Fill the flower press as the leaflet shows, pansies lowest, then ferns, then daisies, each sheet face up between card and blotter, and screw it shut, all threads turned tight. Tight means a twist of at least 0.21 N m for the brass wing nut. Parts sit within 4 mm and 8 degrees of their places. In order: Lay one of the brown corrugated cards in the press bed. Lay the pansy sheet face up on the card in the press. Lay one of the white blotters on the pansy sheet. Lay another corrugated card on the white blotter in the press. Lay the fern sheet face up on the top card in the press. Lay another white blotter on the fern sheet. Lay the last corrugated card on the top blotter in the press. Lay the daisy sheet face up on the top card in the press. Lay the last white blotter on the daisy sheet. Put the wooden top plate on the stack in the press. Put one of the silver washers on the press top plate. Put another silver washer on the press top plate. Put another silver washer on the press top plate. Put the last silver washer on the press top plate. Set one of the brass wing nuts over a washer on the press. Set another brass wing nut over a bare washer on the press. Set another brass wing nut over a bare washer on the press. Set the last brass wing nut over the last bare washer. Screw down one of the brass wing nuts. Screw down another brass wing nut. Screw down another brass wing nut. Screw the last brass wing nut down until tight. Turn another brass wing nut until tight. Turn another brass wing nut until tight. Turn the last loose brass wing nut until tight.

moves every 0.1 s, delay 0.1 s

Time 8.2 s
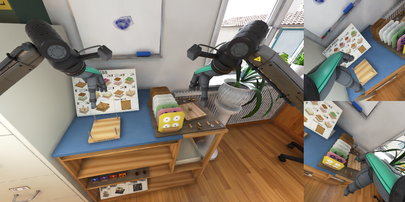C534 R544553342500600500493500600096t515488623i521606624m504606625r487607622l472604602e606553280 L450554341500600500505500400096t515512623i521394624m504394625r487393622l472396602e392549272 E497526

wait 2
Ri501500500r500489501l500498501
Ri502500500m501500500r500458494l502476507
Rm502500500r502437467l506446496
Rm502500500r503449447l507439468
Ri501500500r502476456l505461455
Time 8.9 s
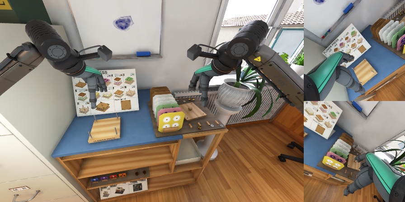C534 R544553342500600500494500600096t515488623i523605624m505606625r488563614l474578609e606553280 L450554341500600500505500400096t515512623i521394624m504394625r487393622l472396602e392549272 E497526

Rr501496479l501489465
Rl500501483
Rr500500498
R500496499r500501496l501500497e502493498 L500496499
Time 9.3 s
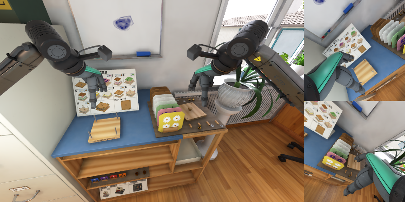C534 R544553342500600500494500600096t515488623i524605624m506606625r490539570l478539563e606553280 L451554341500600500505500400096t515512623i521394624m504394625r487393622l472396602e392549272 E497526

R500488499e505479494 L500488499e506499501
R500478499501500500500r500500498e507466491 L500479498501500500500e510495501
R501473498r500500499e505462491 L501474498e512490501
R500471498e503464493 L500471499e512485501
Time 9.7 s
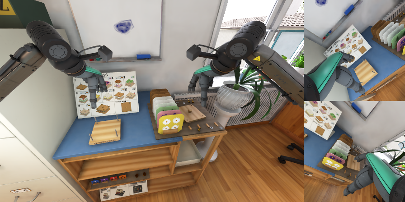C533 R544553344500600501494499600096t515488623i524605624m506606625r490540567l479539560e607549280 L450554342500600501505501400096t515512623i521394624m504394625r487393622l472396602e394552274 E497526

R500474500e502467494 L500474500e511484501
R500479501e501471494 L500479501e509486499
R500483501e502473493 L500483501e509488498
R500487501e502476493 L500487501e508491497
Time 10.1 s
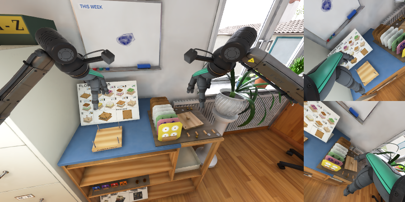C531 R544553348500600501493499600096t515488623i524605624m506606625r490540566l479539560e608546282 L450554346500600501505501400096t515512623i521394624m504394625r487393622l472396602e398557279 E497526

R500495501e502486495 L500496500499500500500e507498498
Le504503500
L500502501
hold
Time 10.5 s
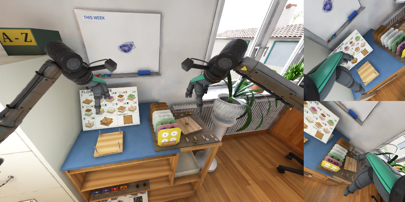C530 R543556350500600501493499600096t515488623i524605624m506606625r490540566l479539560e608547282 L450558349501600500506500400096t515512623i521394624m504394625r487393622l472396602e400562280 E497526

hold
R500498499t500503501i500494501m500497500 L497509491e488498490
Rt500509501i500488501m500491500 L494522483499500501500e479502480
Rt500512501i500486501m500488500 L491536475498500501500e475510471
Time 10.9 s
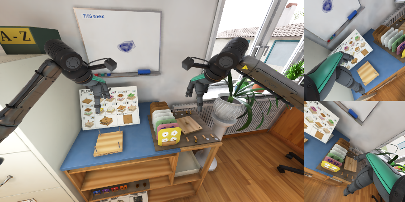C530 R543556350500600501493499600096t515488623i524604625m506606625r490540566l479539560e608546282 L450558347500600500506500400096t515512623i521394624m504394625r487393622l472396602e399561279 E497526

Rt500512500i500488500m500488500 L489543470497500501500
R500500500499500500500t500511500i500489500m500488500 L488548468497500501500
Rt500513500i500489500m500488500 L488547468497500501500
Rt500514500i500489500m500488500 L489547468497501501500
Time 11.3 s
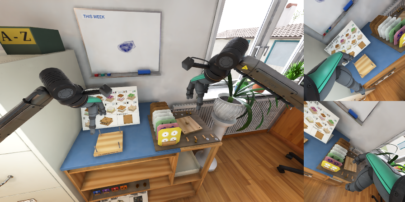C530 R543556350500600500493500600071t515503624i524587626m506591625r490540566l479539560e609546282 L446575336499600497506497400096t515512623i521394624m504394625r487393622l472396602e389567265 E497526

Rt500512500i500488500m500488500 L488547467497500502500
Rt500510500i500488500m500488500 L488548467496500502500
Rt500509500i500487500m500488500 L488548467e484493459
Rt500509500i500494500m500488500 L489548468497500501500e485488462
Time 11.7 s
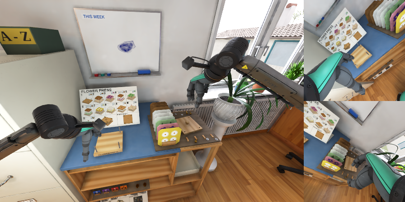C530 R543556350500600500493500600041t515518624i524572626m506576625r490540566l479539560e608546282 L441595323496600493506493400096t515512623i521394624m504394625r487393622l472396602e381567248 E497526

Rt500510500i500494500m500495500 L488547468497500501500
Rt500503500m500495500 L488547468497500501500
Rt500504500 L488548467497500501500
Rt500502499i500498499m500497499 L489548467497500502500
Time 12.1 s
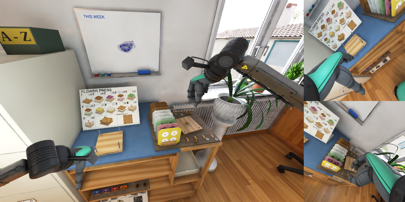C530 R543556350500600500493500600022t515528625i524563626m506566625r490540566l479539560e608546282 L436614310495599489506490401096t515512623i521394624m504394625r487393622l472396602e375560234 E497526

Rt501510497i499495498m500495498r500500498l500500498 L488547468497500502500
Rt500501500i500500499m500499500r500500499l500500499 L488547468497500501500
Rt500505499i500498499m500497499r500500499l500500499 L487548468497500501500
Rt500509497i500496499m500496498r500500497l500500498 L488548467497500501500
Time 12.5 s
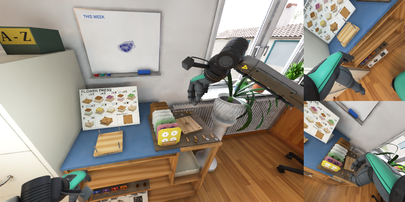C530 R543556350500600500493500600012t516534623i523560624m506561624r490540565l479539559e608546282 L431634297493599485506486401096t515512623i521394624m504394625r487393622l472396602e373555228 E497526

Rt501512496i499494499m500494498l501500497 L488548467497500502500
Rt500495502i500504502m500503502r500500502l500500501 L489547467497500502500
Rr500500502l500500502 L489547468497500501500
Rr500500502 L489547468497500501500
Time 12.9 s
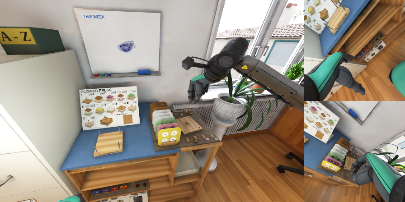C530 R543556350500600500493500600001t516541621i523557624m506557623r490540563l479539557e608546282 L426654283491598481506481402096t515512623i521394624m504394625r487393622l472396602e373557225 E497526

Rm500502500r500500501l500500501 L488548468497500501500
L488548468497501502500
L488547468
L489547467498500501500
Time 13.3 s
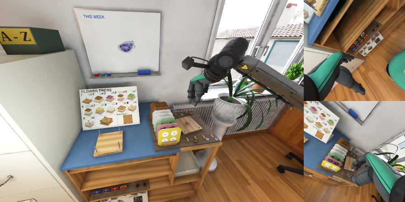C530 R543556350500600500493500600017t515531624i523563626m506562625r490540566l478539559e608546282 L421674270489597477506477403096t515512623i521394624m504394625r487393622l472396602e376564221 E497526

L489547467497500501500
L488548468497500502500
L488547469498500502500e515526490
L488547467498500502500e517526491
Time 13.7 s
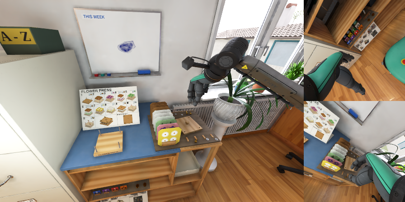C530 R543556350500600500493500600017t515531624i523563626m506563625r490540566l478539559e608546282 L416693257487595473506474404096t515512623i521394624m504394625r487393622l472396602e380574215 E497526

L489547468497500501500
L489547468497500501500
L488547469498500502500
L488546469498500502500
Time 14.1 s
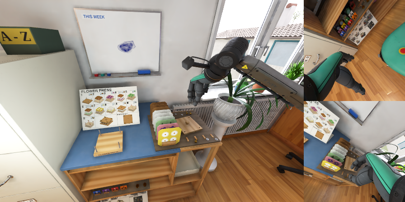C530 R543556350500600500493500600017t515531624i523563626m506563625r490540566l478539559e608546282 L412713244486594469506470405096t515512623i521394624m504394625r487393622l472396602e388585212 E497526

L489544470498500502500
L492535476498500501500
L494524483
L496511492499500501500
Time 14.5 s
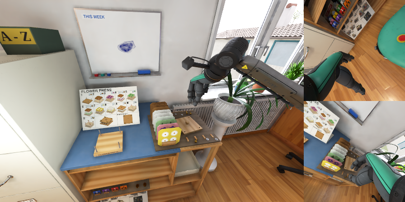C530 R543556350500600500493500600017t515531624i523563626m506563625r490540566l478539559e608546282 L408731232484593466507467406096t515512623i521394624m504394625r487393622l472396602e401596208 E497526

hold
hold
hold
L500500500
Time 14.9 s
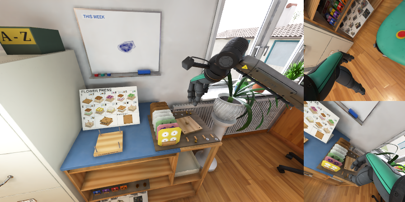C530 R543556350500600500493500600017t515531625i523563626m506563625r490540566l478539559e608546282 L407734230483592465507466406096t515512623i521394624m504394625r487393622l472396602e404599208 E497526

B505501504
B515502510
B525503518
B533504523
B538505527
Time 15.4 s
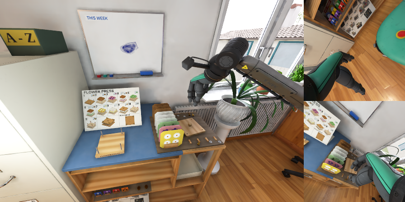C529 R543555350500600501493499600017t515531625i523563626m506563625r490540566l478539559e608546284 L406734231483592466507466406096t515512623i521394624m504394625r487393622l472396602e404599210 E497526

B540506527
B537506526
B531505522
B522503517
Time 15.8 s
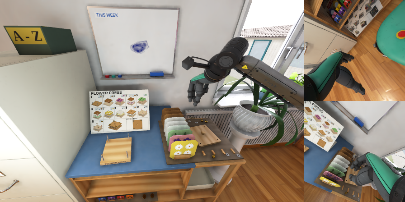C530 R543556350500600500493500600017t515531625i523563626m506563625r490540566l478539559e608546281 L406734229483592465507466406096t515512623i521394624m504394625r487393622l472396602e404599207 E497526

B512501509
hold
hold
hold
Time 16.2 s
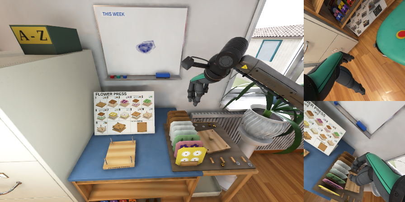C530 R543556350500600500493500600017t515531625i523563626m506563625r490540566l478539559e608546281 L407734229483592465507466406096t515512623i521394624m504394625r487393622l472396602e405599207 E497526

hold
hold
hold
hold
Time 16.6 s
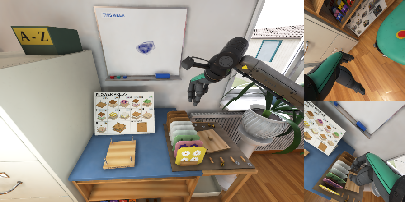C530 R543556350500600500493500600017t515531625i523563626m506563625r490540566l478539559e609546282 L407734229483592465507466406096t515512623i521394624m504394625r487393622l472396602e405599208 E497526

hold
hold
hold
R500510510501500500500
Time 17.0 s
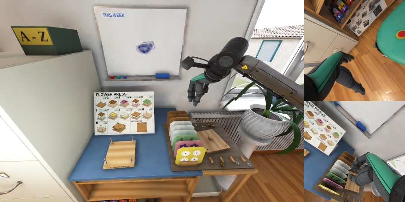C530 R543556350500600500493500600017t515531625i523563626m506563625r490540566l478539559e608546282 L406734230483592465507466406096t515512623i521394624m504394625r487393622l472396602e404599208 E497526

R501521520502500500500
R502532530503500500500
R502538536504501500500
R502542539505501500500
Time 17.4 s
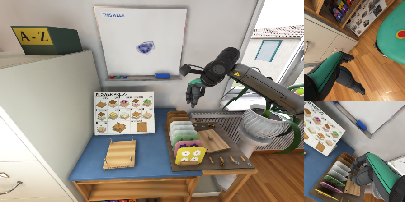C530 R544563357500600502493498600017t515531625i523563626m506563625r490540566l478539559e608549283 L407734230483592465507466406096t515512623i521394624m504394625r487393622l472396602e404599208 E497526

R502543540505501500500
R502543540506500500500
R502543540506500500500
R502542540506500500500
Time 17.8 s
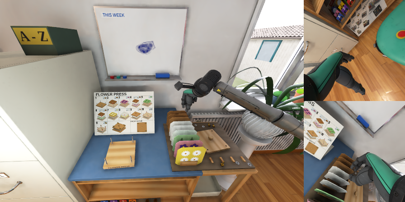C530 R544580374500600508494492600017t515531625i523563626m506563625r490540566l478539559e603555285 L407734230483592465507466406096t515512623i521394624m504394625r487393622l472396602e404599208 E497526

R501542538505501501500
R501539530504501501500
R501533520503500500500
R501519510503500500500
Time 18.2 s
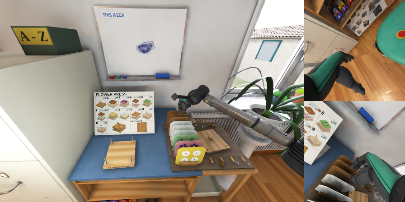C530 R545597389499599513495487599017t515531625i523563626m506563625r490540566l478539559e597561289 L407734229483592465507466406096t515512623i521394624m504394625r487393622l472396602e404599208 E497526

hold
hold
hold
hold
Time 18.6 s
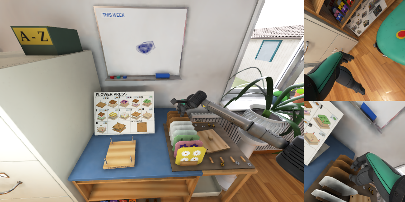C530 R545601391499599516495484599017t515531625i523563626m506563625r490540566l478539559e595563289 L406734230483592465507466406096t515512623i521394624m504394625r487393622l472396602e404599208 E497526

R500510501
R500520501500501499500
R500525501
R499521501
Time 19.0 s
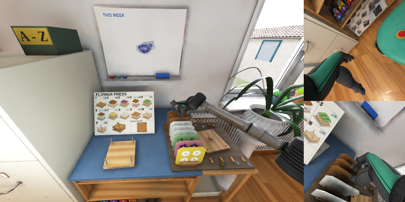C530 R545605392500599516495484599017t515531625i523563626m506563625r490540566l478539559e595564289 L407734230483592465507466406096t515512623i521394624m504394625r487393622l472396602e404599208 E497526

R500513500
hold
hold
R500500500
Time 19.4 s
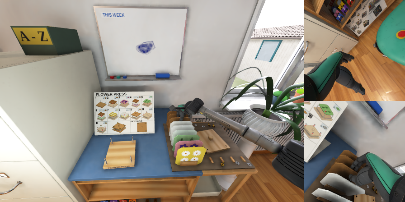C530 R545611392500599516496484599017t515531625i523563626m506563625r490540566l478539559e594566289 L407734230483592465507466406096t515512623i521394624m504394625r487393622l472396602e404599208 E497526

hold
Re501495501
R500499500e503489503
Re504484504
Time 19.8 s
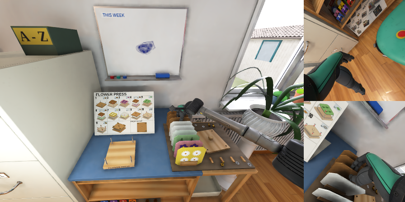C530 R545612392500599516496484599017t515531625i523563626m506563625r490540566l478539559e594566289 L407734230483592465507466406096t515512623i521394624m504394625r487393622l472396602e404599208 E497526

Re504486503
hold
hold
hold
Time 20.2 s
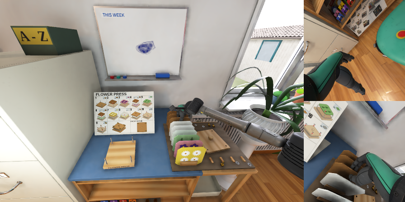C530 R545611392500599516496484599017t515531625i523563626m506563625r490540566l478539559e595560290 L407734230483592465507466406096t515512623i521394624m504394625r487393622l472396602e404599208 E497526

Rt500504500i500496499m500498500
Rt500506500i500493499m500496500
Ri500494500m500496500
Rt499505500i500496500m500495500
Rt499505500i500495500m500495500
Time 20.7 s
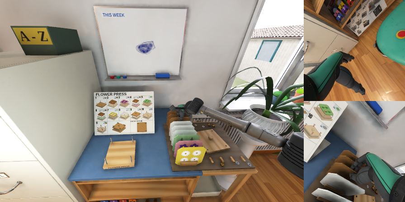C530 R545611392500599516496484599007t516536625i524557626m506559625r490540566l478539559e595560290 L406734230483592465507466406096t515512623i521394624m504394625r487393622l472396602e404599208 E497526

Rt500505500i500495500m500495500
Rt500501500i500498500m500495500
Rt500504499i500498499m500499500
Rt501510497i499496498m500498498r500501499l501500499
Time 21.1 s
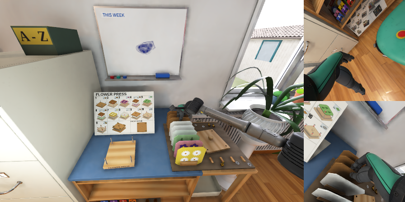C530 R545611392500599516496484599002t515538625i524554626m506554626r490540566l478539559e595560290 L407734230483592465507466406096t515512623i521394624m504394625r487393622l472396602e404599208 E497526

Rt501515495i499494498m500496497r500500497l501500497
R500498500t502517493i498492497m500494496
R500487500t502516494r500500497
R500474501i498491497m499493497r500500497l501500498
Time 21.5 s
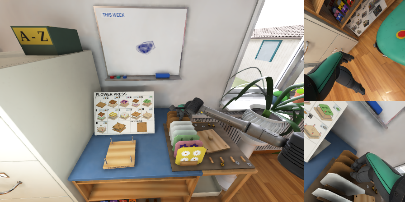C530 R545611392500599516496484599000t515540624i524554626m507555625r490540563l479539557e595560290 L407734230483592465507466406096t515512623i521394624m504394625r487393622l472396602e404599208 E497526

R500462501t501515495r500500497l501500498
R500455500r500500497l500500498
R499447500r500500497l500500498
R499443500
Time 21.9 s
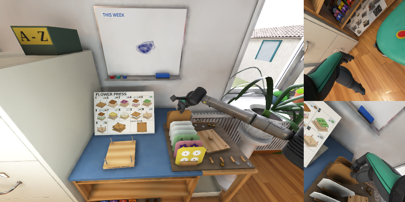C530 R545595392500599516496484599000t515540625i524553626m506555625r490540560l479539554e596555290 L407734230483592465507466406096t515512623i521394624m504394625r487393622l472396602e404599208 E497526

R497440498499501501500t502516494r500501498l500501498
R494442494498502502500
R484447486497504503500
R475455478495506505500r499501499l500501499
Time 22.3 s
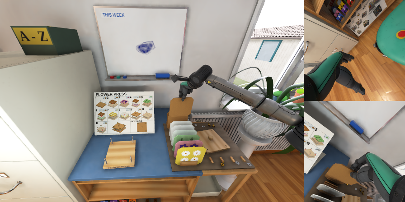C530 R543571390499599515498485599000t515540625i524553626m506555625r491541558l479540552e596547292 L406734230483592465507466406096t515512623i521394624m504394625r487393622l472396602e404599208 E497526

R468464472492509507500
R464473470490512508500
R464484471489514509500r500501499l500501499
R466493475488514510500
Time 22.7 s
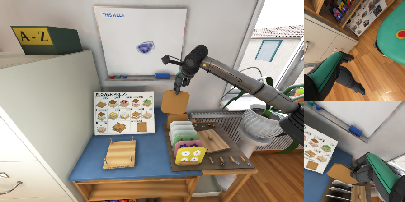C530 R530558378490599505512496599000t515540625i524553626m506555625r490541557l478541552e592540295 L407734230483592465507466406096t515512623i521394624m504394625r487393622l472396602e404599208 E497526

R469502480488514510500
R472508483488514510500
R474514485488514510500
R476517487488514510500
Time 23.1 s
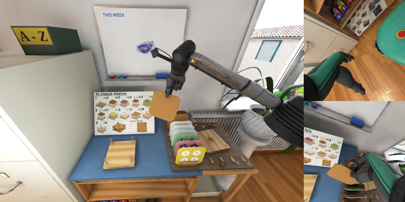C530 R517559370476597492531515594000t515540625i524553626m506555625r490542556l478542551e585540299 L407734230483592465507466406096t515512623i521394624m504394625r487393622l472396602e404599208 E497526

R477520489489514510500
R478523491489514510500
R479526492489514510500
R480528492488514510500
